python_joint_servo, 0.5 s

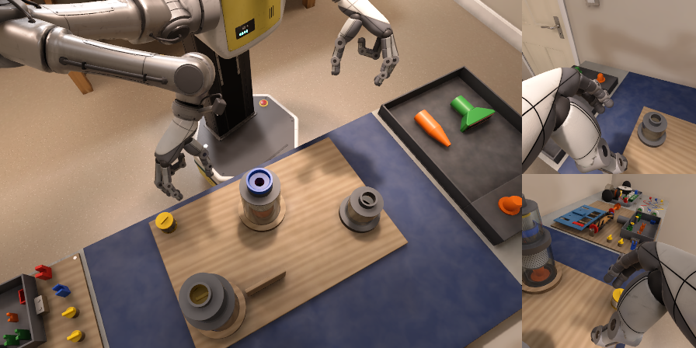R joints -24 120 32 130 -106 94 -27, 433 -460 979, 44 -6 -90, -12 -99 0, 67, tips 12 10 134, 26 92 135, 7 92 135, -11 44 72. L joints 111 41 -72 128 72 -96 152, 539 -78 1115, 26 -43 -87, -86 -51 0, 71, tips 11 -7 134, 25 -95 136, 7 -95 135, -11 -43 71. Torso joints 590. Camera 787 -549 1626, -36 29 -88, 67 74 -3
right.servo_j([-0.420, 2.089, 0.552, 2.266, -1.845, 1.633, -0.465])
right.gripper.move(0.067)
right.move_thumb(0.012, 0.010, 0.134)
right.move_index(0.026, 0.092, 0.135)
right.move_middle(0.007, 0.092, 0.135)
right.move_ring(-0.011, 0.044, 0.072)
left.servo_j([1.941, 0.709, -1.259, 2.232, 1.254, -1.677, 2.653])
left.gripper.move(0.071)
left.move_thumb(0.011, -0.007, 0.134)
left.move_index(0.025, -0.095, 0.136)
left.move_middle(0.007, -0.095, 0.135)
left.move_ring(-0.011, -0.043, 0.071)
torso.move(0.590)

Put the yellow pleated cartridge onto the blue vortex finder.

right.servo_j([-0.462, 1.935, 0.422, 2.261, -1.946, 1.776, -0.256])
right.move_thumb(0.012, 0.009, 0.134)
right.move_ring(-0.011, 0.044, 0.071)
left.gripper.move(0.072)
left.move_thumb(0.012, -0.007, 0.134)
left.move_middle(0.007, -0.094, 0.135)
